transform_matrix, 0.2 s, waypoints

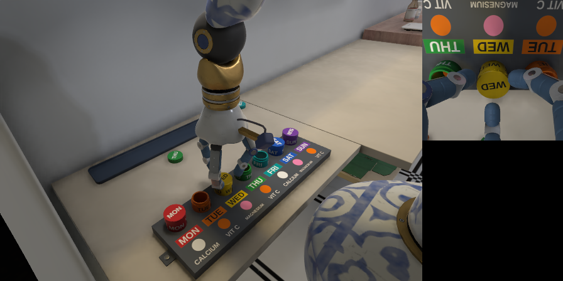R 404 80 64, 0 0 -100, 50 86 0, 39, tips 0 -28 147, 23 14 146, -24 13 146. Base. Camera 132 347 395, 62 -55 -56, -69 -72 -5
matrix: -0.864 0.504 0.004 0.404 0.504 0.864 -0.002 0.080 -0.004 0.000 -1.000 0.064; gripper: 0.039; thumb: 0.000 -0.028 0.147; index: 0.023 0.014 0.146; middle: -0.024 0.013 0.146
base: 0.000 0.000 0.000

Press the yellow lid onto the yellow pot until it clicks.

matrix: -0.861 0.509 0.003 0.404 0.509 0.861 -0.004 0.080 -0.005 -0.002 -1.000 0.051; gripper: 0.034; thumb: 0.000 -0.025 0.146; index: 0.021 0.012 0.146; middle: -0.021 0.012 0.146
base: 0.000 -0.001 0.001
